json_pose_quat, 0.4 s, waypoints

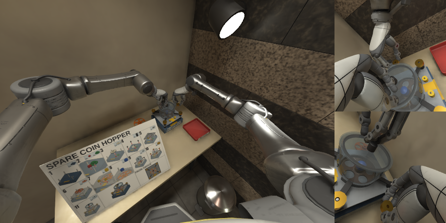R 756 -202 105, 1 1 -100, 45 89 1, 17, tips 16 32 134, 27 65 136, 6 65 135, -11 59 131. L 676 -75 167, 1 -1 -100, -68 73 -1, 6, tips 17 -41 134, 25 -62 135, 6 -64 135, -11 -64 131. Base. Head -10 44. Camera 135 -15 648, 71 -12 -70, -17 -99 0
{"right": {"position": [0.756, -0.202, 0.105], "rotation": [0.005, 0.230, 0.973, 0.004], "gripper": 0.017, "thumb": [0.016, 0.032, 0.134], "index": [0.027, 0.065, 0.136], "middle": [0.006, 0.065, 0.135], "ring": [-0.011, 0.059, 0.131]}, "left": {"position": [0.676, -0.075, 0.167], "rotation": [0.001, -0.367, 0.930, -0.006], "gripper": 0.006, "thumb": [0.017, -0.041, 0.134], "index": [0.025, -0.062, 0.135], "middle": [0.006, -0.064, 0.135], "ring": [-0.011, -0.064, 0.131]}, "base": [0.000, 0.000, 0.000], "head": [-0.168, 0.768]}

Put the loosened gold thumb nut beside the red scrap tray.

{"right": {"position": [0.722, -0.264, 0.042], "rotation": [0.000, 0.234, 0.972, 0.004], "gripper": 0.002, "thumb": [0.018, 0.059, 0.124], "index": [0.022, 0.045, 0.128], "middle": [0.006, 0.057, 0.132], "ring": [-0.011, 0.060, 0.131]}, "left": {"position": [0.675, -0.072, 0.152], "rotation": [0.000, -0.368, 0.930, 0.001], "gripper": 0.028, "thumb": [0.014, -0.022, 0.136], "index": [0.026, -0.067, 0.136], "middle": [0.006, -0.066, 0.136]}, "head": [-0.169, 0.770]}
